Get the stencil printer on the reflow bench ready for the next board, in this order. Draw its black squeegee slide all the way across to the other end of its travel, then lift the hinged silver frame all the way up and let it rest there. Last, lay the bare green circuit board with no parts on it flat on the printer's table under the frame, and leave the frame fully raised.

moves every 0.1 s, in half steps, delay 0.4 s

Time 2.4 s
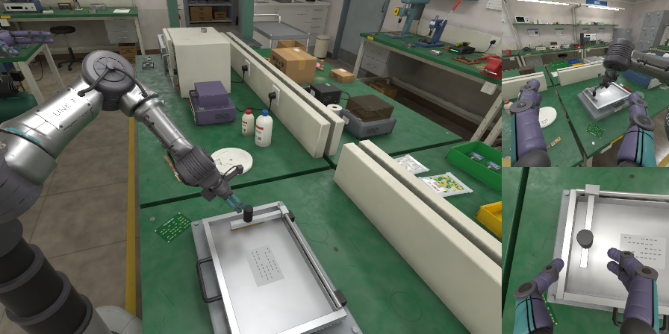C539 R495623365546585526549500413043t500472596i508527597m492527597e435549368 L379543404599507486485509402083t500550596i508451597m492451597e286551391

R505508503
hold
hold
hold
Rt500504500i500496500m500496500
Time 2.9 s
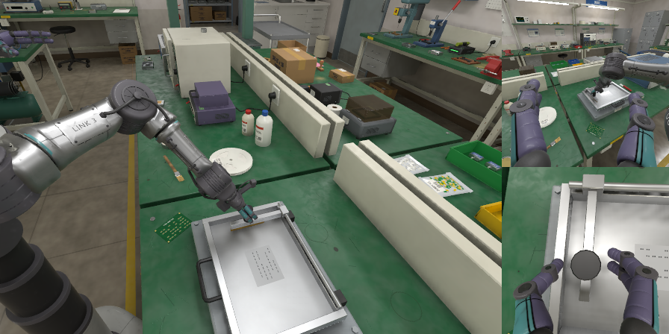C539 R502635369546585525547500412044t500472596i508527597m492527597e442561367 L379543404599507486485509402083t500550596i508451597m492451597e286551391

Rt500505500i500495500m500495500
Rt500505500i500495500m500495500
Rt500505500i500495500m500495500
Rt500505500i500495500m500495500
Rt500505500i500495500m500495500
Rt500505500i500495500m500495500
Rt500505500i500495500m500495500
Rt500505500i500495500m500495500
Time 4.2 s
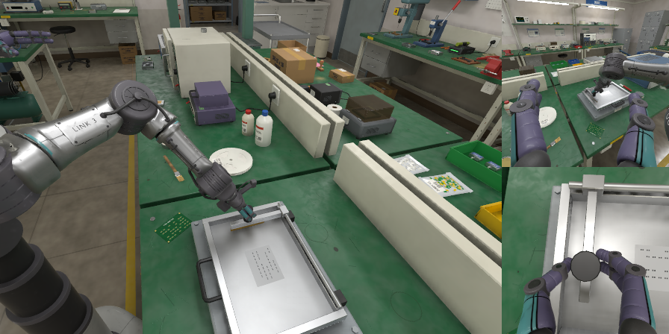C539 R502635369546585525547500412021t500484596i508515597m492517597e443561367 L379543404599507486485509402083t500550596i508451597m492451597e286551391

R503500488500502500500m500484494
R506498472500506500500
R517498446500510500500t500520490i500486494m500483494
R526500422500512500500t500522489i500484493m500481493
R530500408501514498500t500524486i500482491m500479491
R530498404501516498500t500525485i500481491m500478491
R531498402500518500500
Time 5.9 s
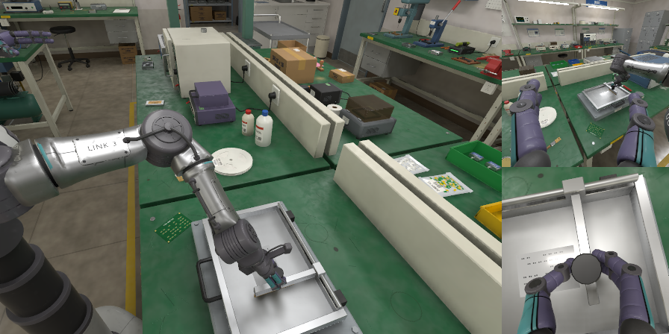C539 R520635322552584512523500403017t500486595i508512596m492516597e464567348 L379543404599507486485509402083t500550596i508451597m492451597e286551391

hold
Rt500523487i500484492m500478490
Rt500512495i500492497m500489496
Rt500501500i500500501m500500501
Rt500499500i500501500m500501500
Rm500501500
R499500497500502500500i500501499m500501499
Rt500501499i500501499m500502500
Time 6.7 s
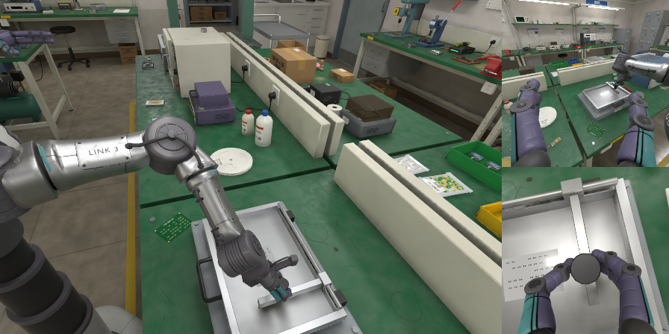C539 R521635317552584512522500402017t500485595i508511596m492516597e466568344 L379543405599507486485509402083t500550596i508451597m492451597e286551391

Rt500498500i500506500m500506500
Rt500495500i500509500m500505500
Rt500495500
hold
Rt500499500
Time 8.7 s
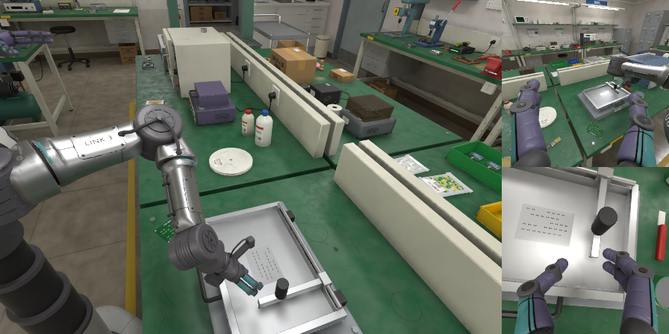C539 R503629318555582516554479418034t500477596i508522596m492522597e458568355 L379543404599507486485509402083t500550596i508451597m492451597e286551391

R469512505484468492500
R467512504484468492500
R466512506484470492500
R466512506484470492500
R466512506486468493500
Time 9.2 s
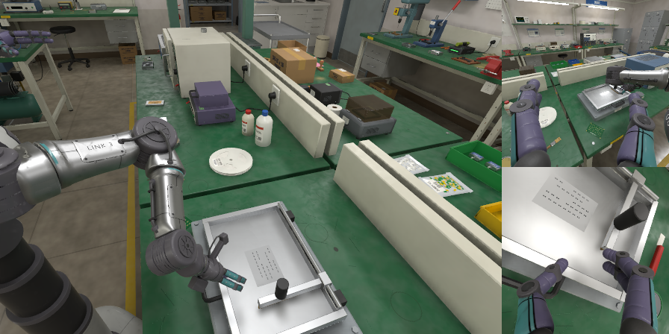C539 R494632319556580520573463442034t500477596i508522596m492522597e452576359 L379543404599507486485509402083t500550596i508451597m492451597e286551391

R469510505486468493500e477524507
R469512505484468492500e497500501
R467512504484468492500e521472499
R467512504484468492500e533460496
R466512506483468494500e533466487
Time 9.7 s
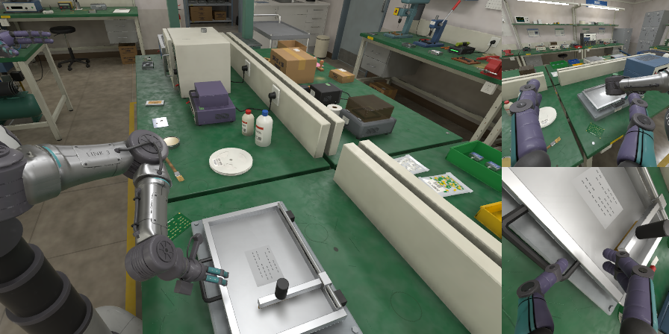C539 R485635321555580525583451473034t500477596i508522596m492522597e445585361 L379543404599507486485509402083t500550596i508451597m492451597e286551391

R468512507483468494500e531470486
R470512508484468492500e533472480
R484526510486472493500e538476471
R503544517489480495500e542480462
R516546518495488497500e537486464
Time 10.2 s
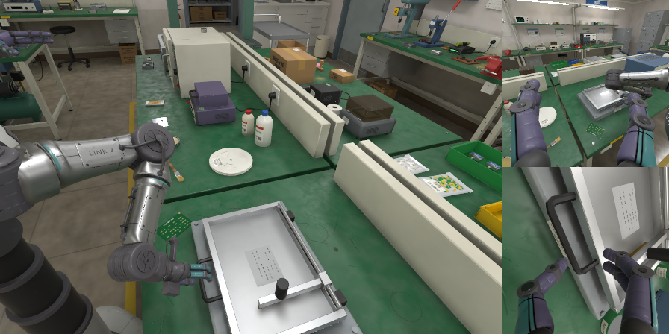C539 R476639322553580528582443506034t500477596i508522596m492522597e449580360 L379543404599507486485509402083t500550596i508451597m492451597e286551391

R517534515e524494472
R512520508e515496483
R505508503
hold
hold
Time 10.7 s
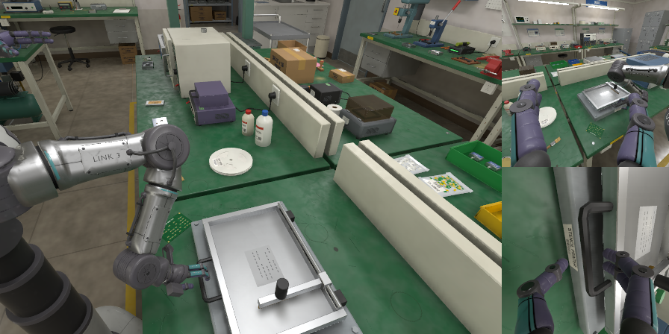C539 R475648326551580531576441527034t500477596i508522596m492522597e459574352 L379543404599507486485509402083t500550596i508451597m492451597e286551391

Rt500502500i500498500m500498500
Rt500505500i500495500m500495500
Rm500495500
Rt500504500i500495500m500495500
Rt500505500i500495500m500495500
Ri500496500m500495500
Rt500504500i500496500m500495500
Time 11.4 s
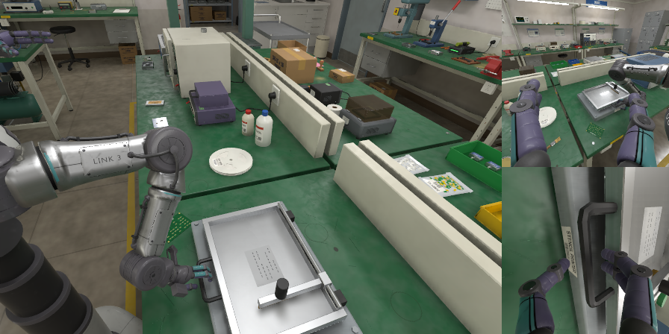C539 R476650327551580531576441527029t500480596i508520597m492520597e461574350 L379543404599507486485509402083t500550596i508451597m492451597e286551391

Rt500504500i500496500m500494500
Rt500504500i500496500m500494500
Rt500504500i500496500m500494500
Rt500504500i500496500m500494499
Rt500504500i500495500m500494499
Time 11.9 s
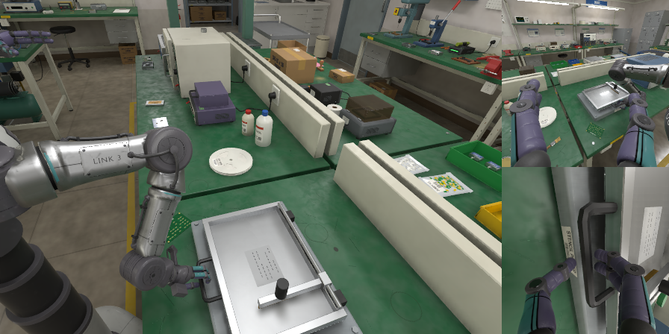C539 R476650327551580531576441527016t500486596i508514597m492513597e461574350 L379543404599507486485509402083t500550596i508451597m492451597e286551391

Rt500504500i500495500m500494500
Rt500504500i500495500m500499500
Rt500505500i500500499m500501499
Rt500505500i500501499m500501499
Rt500504498i500494498m500493498
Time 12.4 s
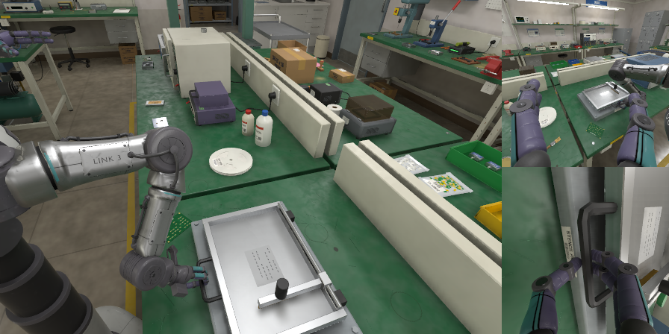C539 R476650327551580531576441527005t500492596i508509597m492506597e461574350 L379543404599507486485509402083t500550596i508451597m492451597e286551391

Rt500509494i500488495m500487495
Rt500514491i500484493m500483493
Rt500514491m500486493
R498494499i500488494m500488494
R502478501i500489495
R507458503501500498500
R514434504503500495500
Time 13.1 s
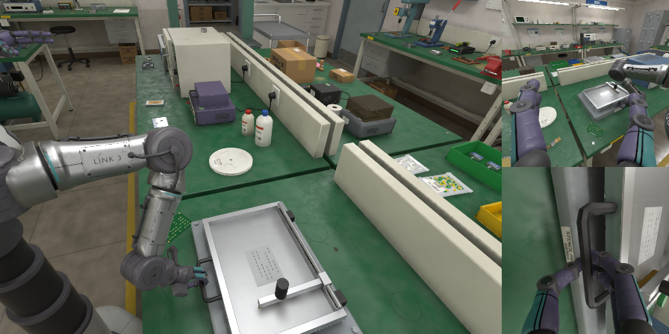C539 R476650327551580531576441527000t500496595i508505596m492503597e461574350 L379543404599507486485509402083t500550596i508451597m492451597e286551391

R517410506502500492500t500514491i500492496m500492496
R523402508501500494500t500515491i500494497m500491495
R531406510503500495500
R536410513503500493500
R540414514503500493500t500513492i500492495
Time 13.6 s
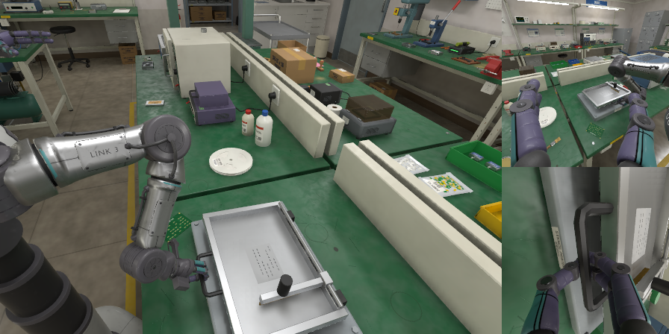C539 R478642328552579531575440526000t500496595i508501595m492499595e461567351 L379543404599507486485509402083t500550596i508451597m492451597e286551391

R546416515503500495500e466424493
R551420517501500494500m500491495e466432488
R557424520501500494500i500492496e468444489
R560428522501500494500e474456485
R565434522503500495500
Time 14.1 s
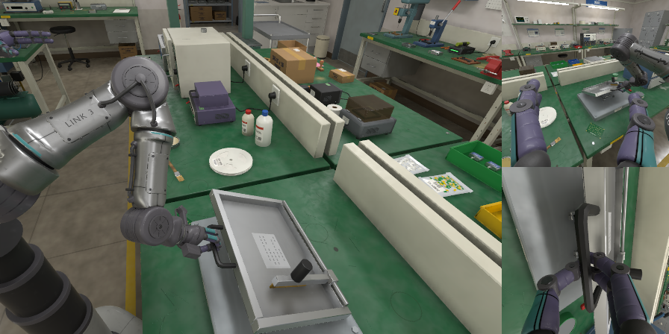C539 R486617331557575533572435525000t500497594i508501595m492498595e454544354 L379543404599507486485509402083t500550596i508451597m492451597e286551391

R565440522503500493500
R553452518
R540466514500500496500
R529474509i500492495
R519480507501500498500
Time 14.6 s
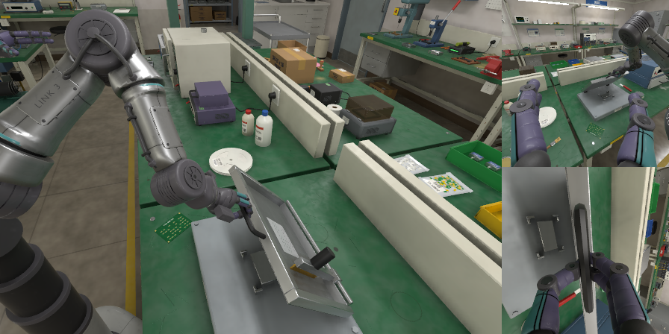C539 R503598337561572534568431524000t500497594i508500595m492498595e447530350 L379543404599507486485509402083t500550596i508451597m492451597e286551391

R510486502
Ri500495497
R502494501501500498500t500518490i500497498
hold
hold
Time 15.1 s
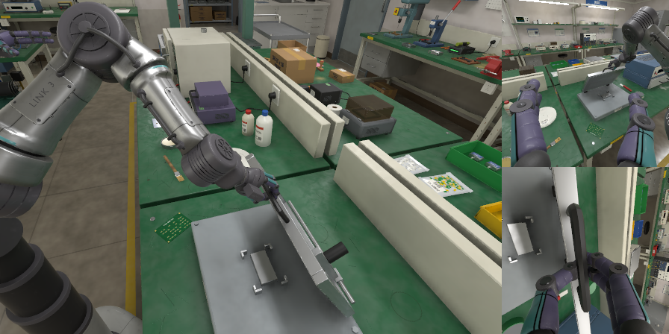C539 R513590340563570535566429523000t500494595i508498594m492496595e447528348 L379543404599507486485509402083t500550596i508451597m492451597e286551391

R504498502t500513494i500498499m500496497
R502498501t500504499i500499500m500499500
Rt500499500i500501500m500501500
R500496500
Rt500500499i500502500m500501500
R496496498t500501499m500502500
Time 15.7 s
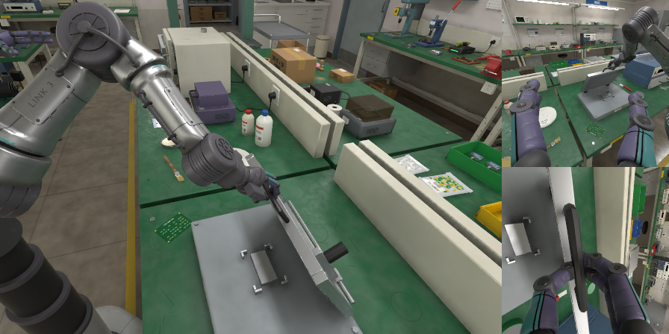C539 R514590340564569535565428523000t500492596i508497594m492495594e448528348 L379543404599507486485509402083t500550596i508451597m492451597e286551391

R486486493t500499499i500504500m500504500
R474480490499502502500t500496499i500510501m500511501
R450488499500508509500t500494498i500516501m500518501
R431506514501516516500t500491498i500518502m500522500
R431530529500522520500t500489500i500516502m500518501
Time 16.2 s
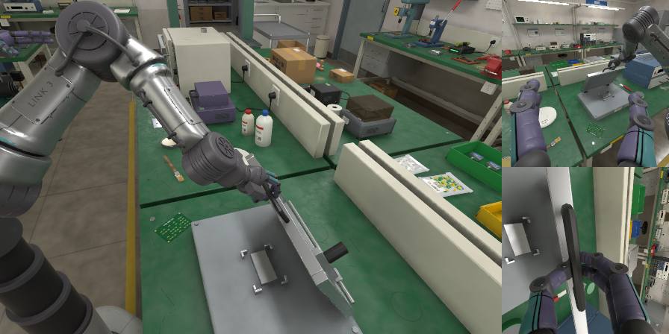C539 R514589340564569535565428523000t500487597i508499594m492496594e447527348 L379543404599507486485509402083t500550596i508451597m492451597e286551391

R435548540501526522500t500489500i500514501m500514500
R436556543500528524500t500490501i500512501m500511501
R436558543500528524500t500489500i500512500m500511500
R437558545501528522500t500489500i500512500m500511500
R437556545502526523500t500489500i500512500m500512500
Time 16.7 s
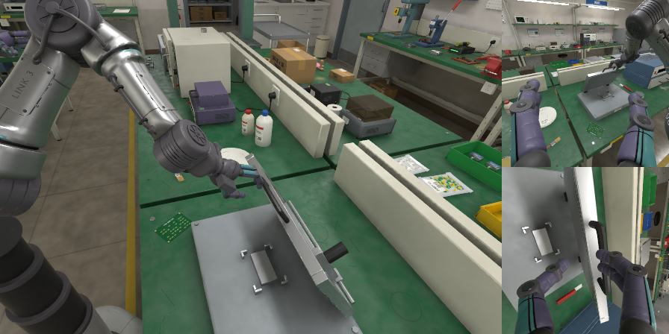C539 R500590342560575528574434515031t500476595i508518596m492520596e437523352 L379543404599507486485509402083t500550596i508451597m492451597e286551391

R438556544502526525500t500490500i500512500m500512500
R438558542500526524500t500490500i500512500m500512500
R441560541500528524500i500510500m500509500
R441560541502528525500
R444560540502526523500
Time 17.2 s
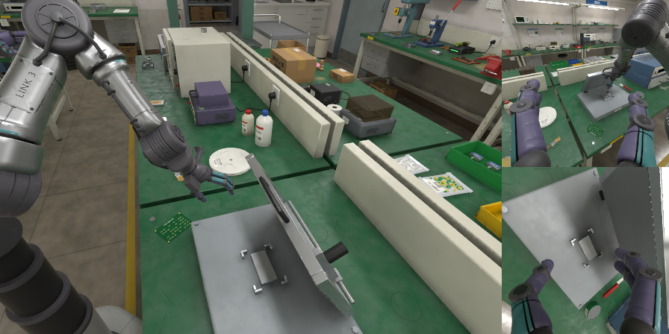C539 R483606354548587515588452493065t500460596i508536597m492536597e427527359 L379543404599507486485509402083t500550596i508451597m492451597e286551391

R445562538501526522500
R447564537501528522500i500499500
R450566536502528523500
R450568536502526525500
R451568534502526525500
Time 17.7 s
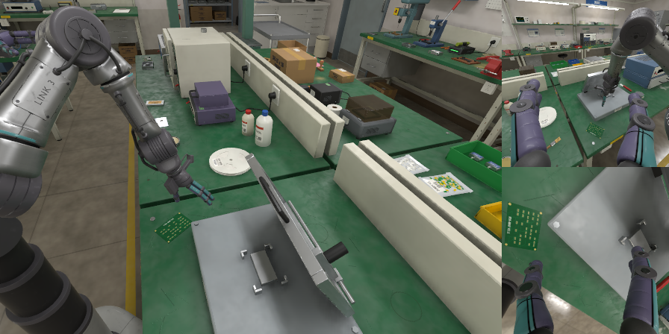C539 R466622365530595505592473470083t500450596i508550597m492549597e431530360 L379543404599507486485509402083t500550596i508451597m492451597e286551391

R455572530501524521500
R461574526501520516500
R477562516499512511500
R493544506500504504500
R500522500
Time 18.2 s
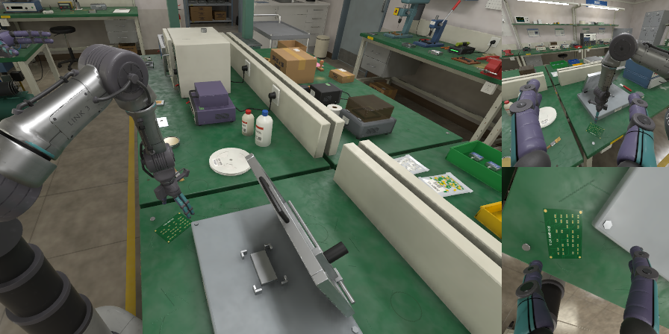C539 R452641375508600500584493447083t500450596i508549597m492549597e443544363 L379543404599507486485509402083t500550596i508451597m492451597e286551391

hold
R500500500
hold
hold
hold
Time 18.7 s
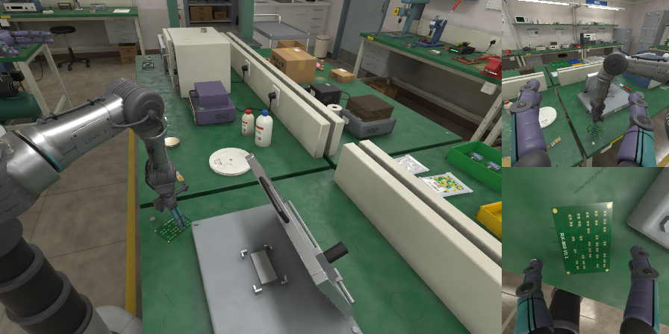C539 R446655379500600500579500439083t500450596i508549597m492549597e446559365 L379543404599507486485509402083t500550596i508451597m492451597e286551391

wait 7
Rt500502500i500499500m500498500
Rt500505500i500495500m500495500
hold
Rt500504500m500496500
Ri500501500m500499500
Rt500510502i500493501m500493501
Rt500499500i500500499m500500499
Rt500502500i500499500m500498500
R500502500t500512500i500491501m500490501e494502504
R500514500t500501500i500499500m500498500
R502526501t500496499i500501499m500503499
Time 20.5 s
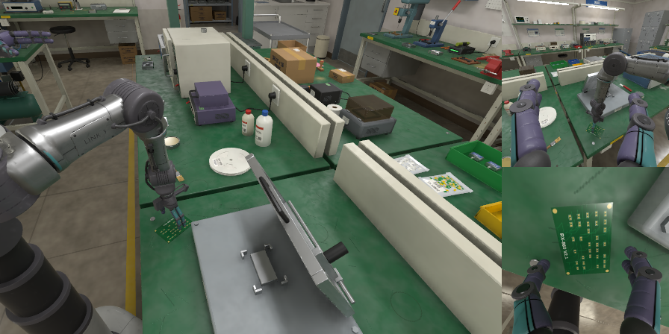C539 R446655379500600500579500439070t500460597i508542598m492541598e446559365 L379543404599507486485509402083t500550596i508451597m492451597e286551391

R502536501
R501540503i500503499
R499532502
R500522500m500501500
R501514498
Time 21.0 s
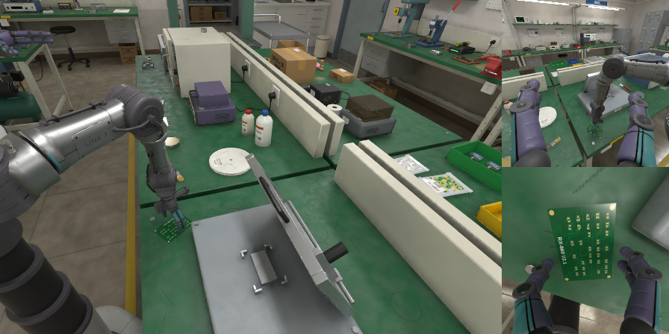C539 R446659379500600500579500439068t500460597i508540597m492539597e445562365 L379543404599507486485509402083t500550596i508451597m492451597e286551391

Rt500499500
hold
hold
Rt500502499i500497499m500497499
Rt500506495i500494495m500494495
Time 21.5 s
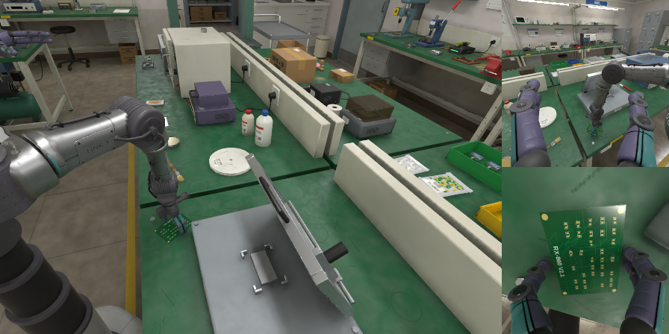C539 R446664380500600500579500439074t500458596i508542596m492542596e445568365 L379543404599507486485509402083t500550596i508451597m492451597e286551391

R501514498t500509492i500490492m500490492
Rt500513491i500492495m500492495
Rt500510496i500491496m500492496
Rt500506496i500494497m500494497
Rt500504502i500496501m500496501
Rt500508502i500495501m500495501
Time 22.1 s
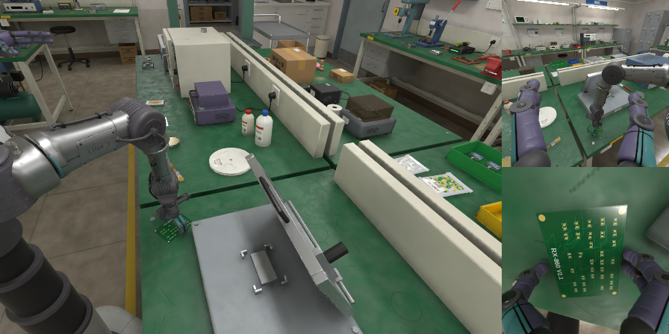C539 R446665380500600500579500439065t500460590i508537590m492537590e445568365 L379543404599507486485509402083t500550596i508451597m492451597e286551391

Rt500509501
Rt500509500i500494500m500494500
hold
R501500498
R501496498
R501488498
R500480500
R500468500
R500460500
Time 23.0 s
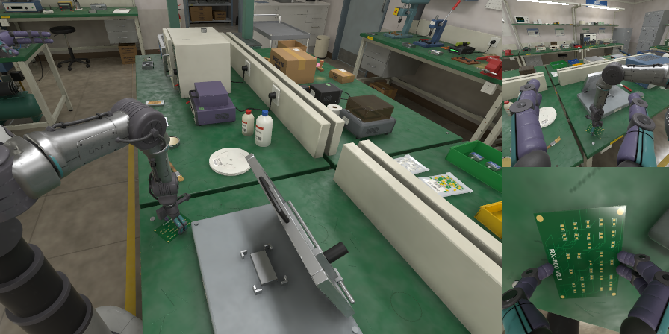C539 R446665380500600500579500439059t500464589i508534589m492534589e445569365 L379543404599507486485509402083t500550596i508451597m492451597e286551391

R500462500
R500470500
R500482500
hold
hold
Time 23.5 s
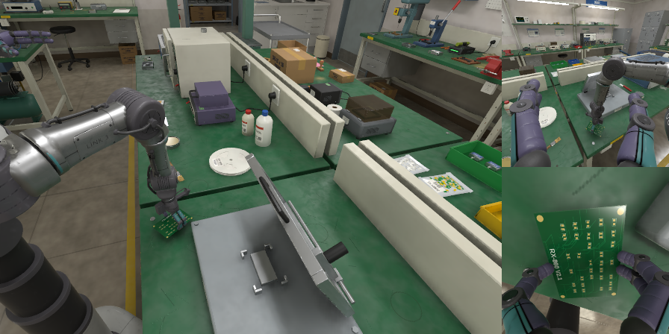C539 R446659380500600500579500439059t500464589i508534589m492534589e445562365 L379543404599507486485509402083t500550596i508451597m492451597e286551391

hold
R501482498
R502462496
R518454484500490496500
R538456467499480493500
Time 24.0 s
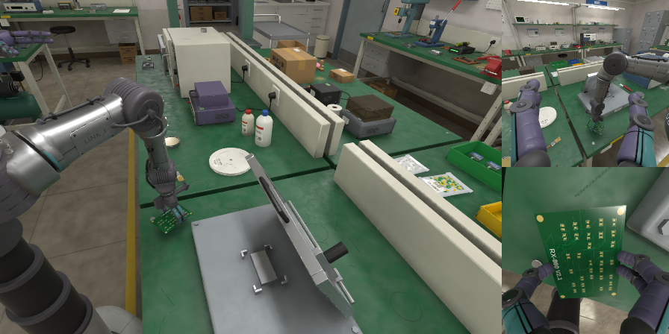C539 R446655380500600500579500439059t500464589i508534589m492534589e446558365 L379543404599507486485509402083t500550596i508451597m492451597e286551391

R551472453498472490500
R560490448499468488500
R562498447497466488500
R563500446497464488500
R561500445499464488500e497510505
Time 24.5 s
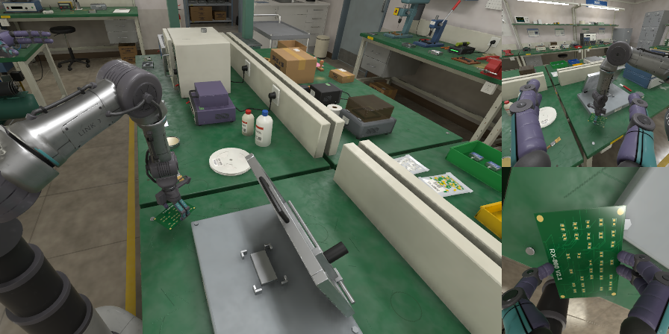C539 R452645375504600500585497447059t500464589i508534589m492534589e447549362 L379543404599507486485509402083t500550596i508451597m492451597e286551391

R560500447499466488500e497514507
R563502446497466488500
R563500446497466488500
R563500446497466488500
R561500445497466488500
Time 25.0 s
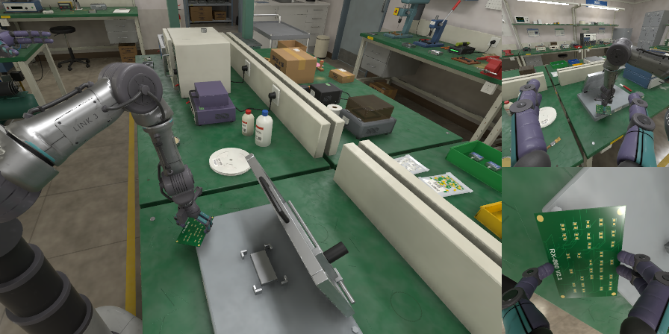C539 R469645360515599501596486478059t500464589i508534589m492534589e448548361 L379543404599507486485509402083t500550596i508451597m492451597e286551391

R563500446499466488500
R564500448499466488500
R569502457498470490500
R572504470498476495500
R571506489496484503500
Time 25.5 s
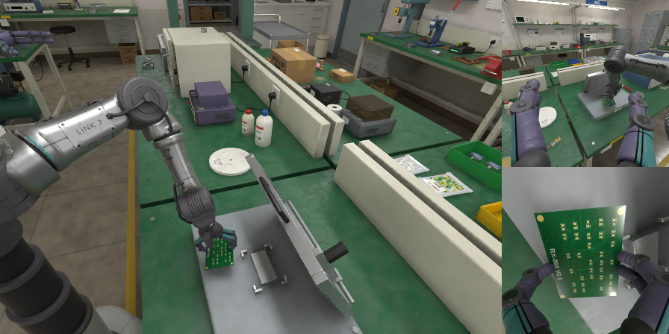C539 R487645345525597505596475510059t500464589i508534589m492534589e449557362 L379543404599507486485509402083t500550596i508451597m492451597e286551391

R567506507497492507500
R555506515497498507500
R541504512497500505500
R521502508
hold
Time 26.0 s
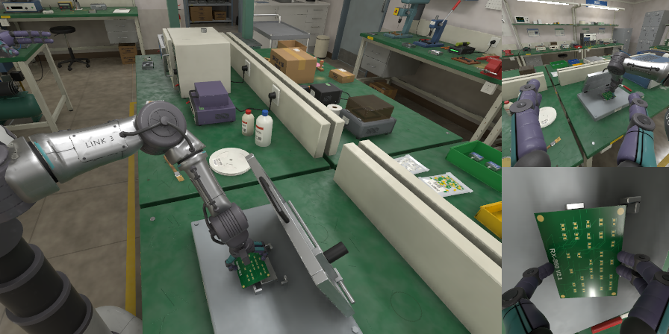C539 R506646338526596509591472532058t500465589i508534589m492534589e459565353 L379543404599507486485509402083t500550596i508451597m492451597e286551391

hold
hold
R500502500499500502500
R500506500i500495499m500495499
R500512500499500502500
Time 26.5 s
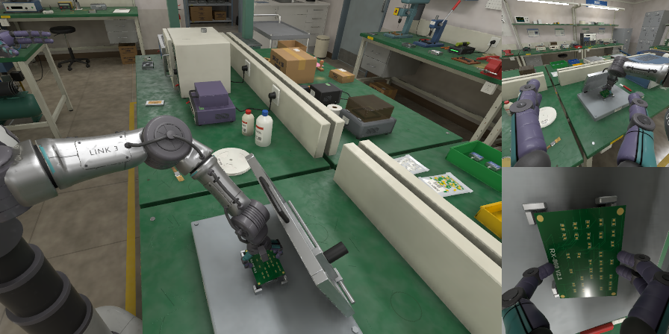C539 R513647340523597508591476532058t500465589i508534589m492534589e462570349 L379543404599507486485509402083t500550596i508451597m492451597e286551391

R500514500t500496497i500501497m500501497
R498512499t500496499i500502499m500502499
R498508499t500500499i500499499m500499499
R500504500t500499499i500501500m500501500
Rt500502499i500498499m500498499
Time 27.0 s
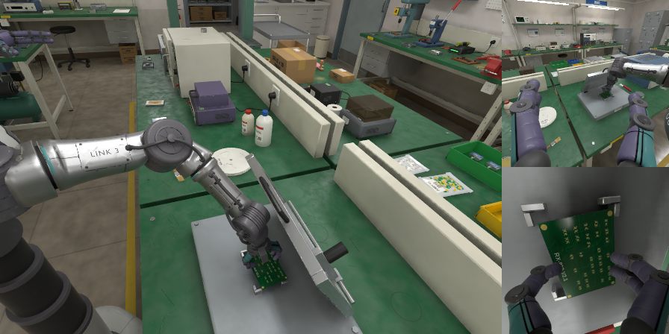C539 R513649340522597507592477533044t500472588i508528588m492528588e462571349 L379543404599507486485509402083t500550596i508451597m492451597e286551391

Rt500499498i500501499m500501499
hold
R498492499502502501500
R496482498504508500500
R495480497507516499500
R496484498510522498500
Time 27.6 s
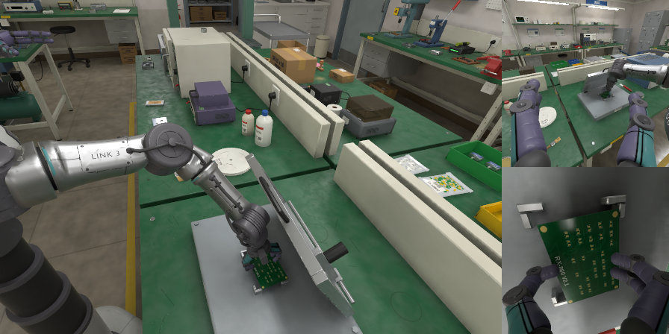C539 R513650340522597507592477533046t500470586i508528587m492528587e462573349 L379543404599507486485509402083t500550596i508451597m492451597e286551391

R497490496513528500500
R497494496515532501500
R499496497516532499500
R498498499516532499500
R497498496515532501500
